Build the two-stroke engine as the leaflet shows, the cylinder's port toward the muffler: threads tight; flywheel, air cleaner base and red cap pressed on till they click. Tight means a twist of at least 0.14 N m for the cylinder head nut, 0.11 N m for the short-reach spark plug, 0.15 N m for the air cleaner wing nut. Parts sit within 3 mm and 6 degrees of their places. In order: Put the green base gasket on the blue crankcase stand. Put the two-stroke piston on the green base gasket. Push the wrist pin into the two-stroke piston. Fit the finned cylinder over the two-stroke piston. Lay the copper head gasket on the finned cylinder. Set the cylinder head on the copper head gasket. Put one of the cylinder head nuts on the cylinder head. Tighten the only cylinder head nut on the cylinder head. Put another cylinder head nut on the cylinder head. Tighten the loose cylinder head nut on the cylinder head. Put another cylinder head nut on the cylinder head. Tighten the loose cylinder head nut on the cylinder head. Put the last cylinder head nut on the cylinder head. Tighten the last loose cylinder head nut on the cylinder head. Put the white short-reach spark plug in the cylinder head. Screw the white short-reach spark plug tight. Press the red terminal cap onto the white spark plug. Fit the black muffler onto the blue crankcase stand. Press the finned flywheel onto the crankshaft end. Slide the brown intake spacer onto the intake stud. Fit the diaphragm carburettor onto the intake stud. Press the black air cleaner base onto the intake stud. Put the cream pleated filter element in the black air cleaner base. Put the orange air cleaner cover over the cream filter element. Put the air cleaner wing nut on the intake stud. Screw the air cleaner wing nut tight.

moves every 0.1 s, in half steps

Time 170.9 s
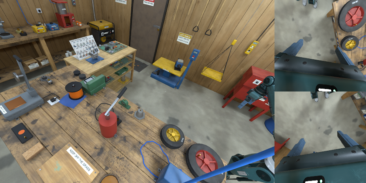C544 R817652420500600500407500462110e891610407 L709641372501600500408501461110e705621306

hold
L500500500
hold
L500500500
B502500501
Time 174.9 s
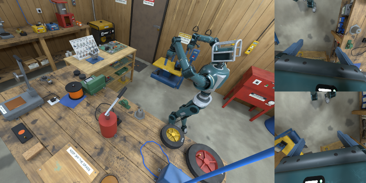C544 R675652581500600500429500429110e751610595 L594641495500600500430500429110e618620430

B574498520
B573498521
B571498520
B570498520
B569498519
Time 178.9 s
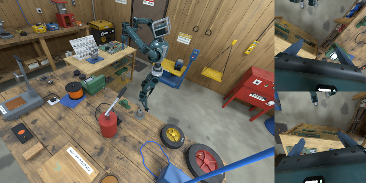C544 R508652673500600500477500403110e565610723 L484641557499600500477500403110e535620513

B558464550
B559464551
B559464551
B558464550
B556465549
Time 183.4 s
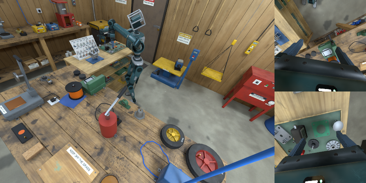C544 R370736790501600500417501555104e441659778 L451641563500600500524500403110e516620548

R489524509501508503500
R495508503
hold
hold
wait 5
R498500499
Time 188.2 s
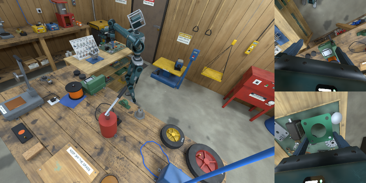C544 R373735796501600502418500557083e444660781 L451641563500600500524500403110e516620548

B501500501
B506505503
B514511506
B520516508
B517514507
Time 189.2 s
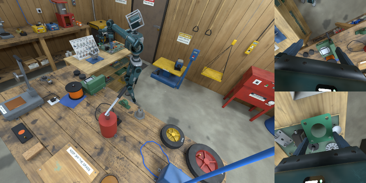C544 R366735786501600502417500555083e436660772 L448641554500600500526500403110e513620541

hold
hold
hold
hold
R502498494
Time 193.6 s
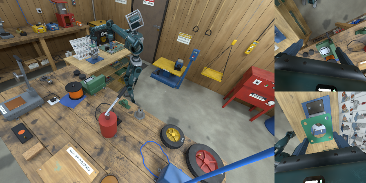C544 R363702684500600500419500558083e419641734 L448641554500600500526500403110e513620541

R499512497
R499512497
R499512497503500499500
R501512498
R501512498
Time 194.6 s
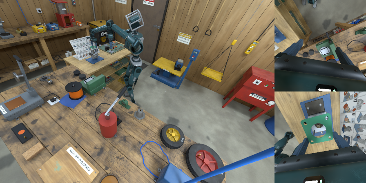C544 R362708683501600501419500558083e418643733 L448641554500600500526500403110e513620541

R500510500
R500510500
R502510501
R500508500
hold
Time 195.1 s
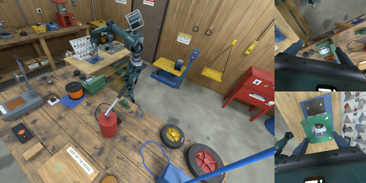C544 R362710683501600501419500558083e418644733 L448641554500600500526500403110e513620541

hold
R500502500
R499514502
R499528502
R501534503
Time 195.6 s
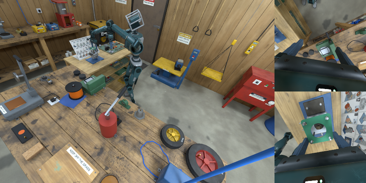C544 R362713683501600501419500558083e417646733 L448641554500600500526500403110e513620541

R501536503
R501536503
R501534503
R501534503
R501534504
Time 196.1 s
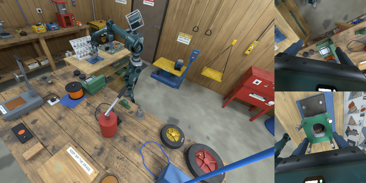C544 R362722683500600501419500558083e417650732 L448641554500600500526500403110e513620541

R501536504
R501534503
R501526503
R501516504
R501508504
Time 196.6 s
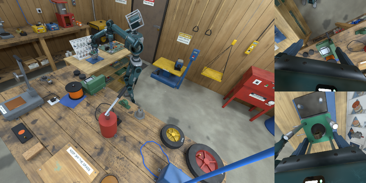C544 R362729683500600500419500558083e416654732 L448641554500600500526500403110e513620541

hold
hold
R500500500500500500500
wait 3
R499500502500500500517
hold
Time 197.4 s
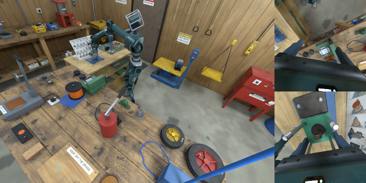C544 R362730683500600501419500558088e416654732 L448641554500600500526500403110e513620541

hold
R500500500
hold
hold
R502476501
R501450503
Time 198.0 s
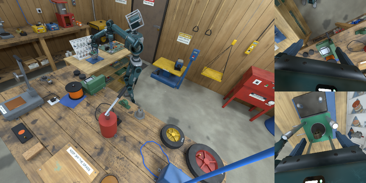C544 R363728684501600501419500558100e416653732 L448641554500600500526500403110e513620541

R501422503
R502408501
R501398498
R501396498
R502404501
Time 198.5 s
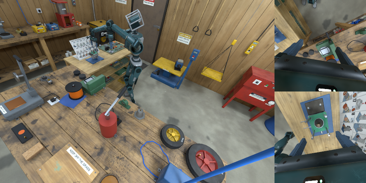C544 R363704684500600501419500558100e418642734 L448641554500600500526500403110e513620541

R502416501
R500436500
R500454500
R500478500
R500494500
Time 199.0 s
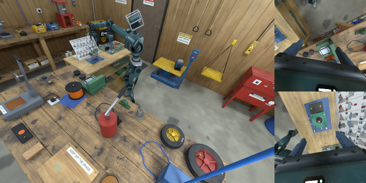C544 R363688684500600501419500558100e420636733 L448641554500600500526500403110e513620541

hold
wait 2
B500500501
B498499511
B496498528
B494498544
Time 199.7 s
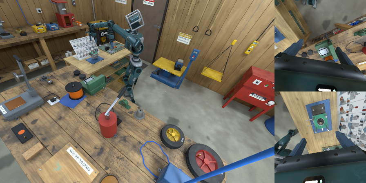C544 R362688679501600501417500555100e418636729 L452641552500600500530500404110e518620541

B494498550
B494498545
B496498530
hold
R497500503500500500500
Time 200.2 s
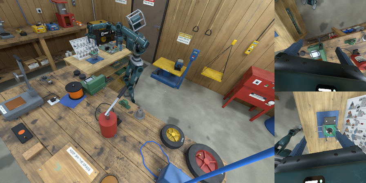C544 R365688660500600501410500544100e413636717 L471641546499600500542500409110e537620544

hold
R501500498
hold
hold
hold
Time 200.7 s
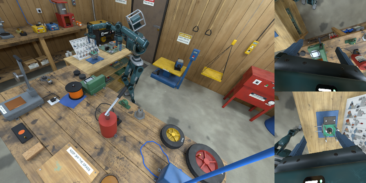C544 R365688660500600501410500544100e413636717 L470641546500600500542500409110e536620544

R502498528500496500500
R506498561500488500500
R509502593500480500500
R509510610500472500462
R507518618501464498500
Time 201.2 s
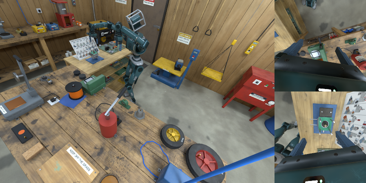C544 R366689678500600501405499531096e415637735 L470641546500600500542500409110e536620544

R506524619501460498500
R506530619501454498500
R505534619500450500500
R501538616500448500500e539526575
R499540615501446498500e540524565
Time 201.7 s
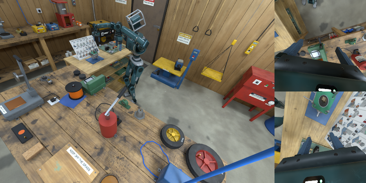C544 R367697710500600501401500488062e424645759 L470641546500600500542500409110e536620544

R496542614500446500500
R494544613502446501500
R493546615503444503500
R489548614506446506500
R487552613508450507500
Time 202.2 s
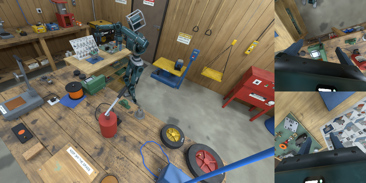C544 R366709741497600503419499442062e435653772 L470641546500600500542500409110e536620544

R484552610510452507500
R482552612512456510500
R480552611511460512500
R476554610511468512500
R474558609511474512500
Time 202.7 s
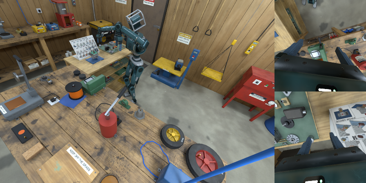C544 R361723771487599509447501415062e441658778 L470641546500600500542500409110e536620544

R473560605508484513500
R471560600505494512500e482508490
R472560590503498511500e467510477
R473558573503500509500
R481550548502500507500
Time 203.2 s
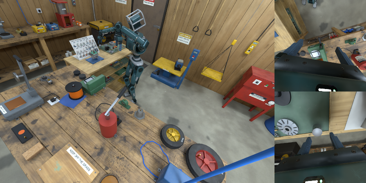C544 R354739796478597512453501412062e436662774 L470641546500600500542500409110e536620544

R486540525501500504500
R491524510
hold
hold
hold
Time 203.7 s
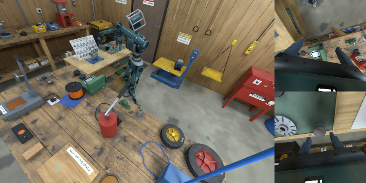C544 R352745800476596513454500411062e432665770 L470641546500600500542500409110e536620544

hold
R501508498501500503500
R501516496503500505500
R503522497
R502524501502500501494
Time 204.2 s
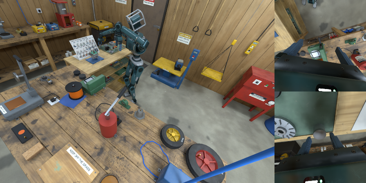C544 R353748799474595514453500411062e433666771 L470641546500600500542500409110e536620544

R500526500
R498524499
R498518499
R500512500
hold
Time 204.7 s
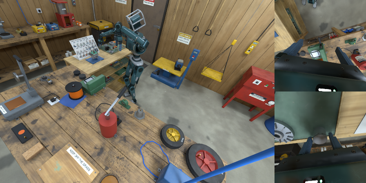C544 R353753800474595514454501411056e431669769 L470641546500600500542500409110e536620544

hold
hold
R500500500500500500477
hold
hold
hold
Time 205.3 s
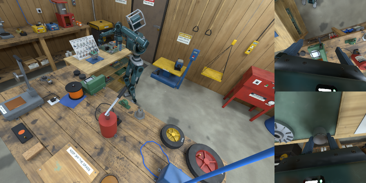C544 R352753800474595514454501411043e431669768 L470641546500600500542500409110e536620544

hold
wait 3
R501480498
R502460494
R510458480
R520468458
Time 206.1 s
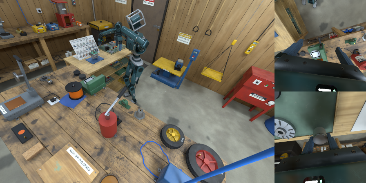C544 R353747798474595514454501411043e435665772 L470641546500600500542500409110e536620544

R529474427498500499500
R533472403
R533466389
R530460386501500498500
R523456386
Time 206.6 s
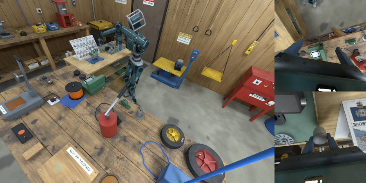C544 R361738773473595514453500411043e445660780 L470641546500600500542500409110e536620544

R517450386
R512444388499502497500
R508440389499504496500e467480477 Le499500502
R503438392499508497500e458474468
R498434394498512499500e455474463
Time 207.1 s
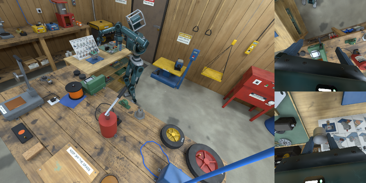C544 R364723743475596515450501413043e439656776 L470641546500600500542500409110e536620544

R498436394496514499500e453468456
R494434393498514499500
R489434394
R487438393
R486442393498502499500
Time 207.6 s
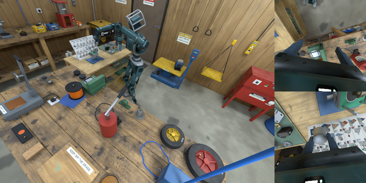C544 R362706714476596516443500418043e425648761 L470641546500600500542500409110e536620544

R484448390
R482462390500500500500
R484476392
R488498410
R494516433500500500500
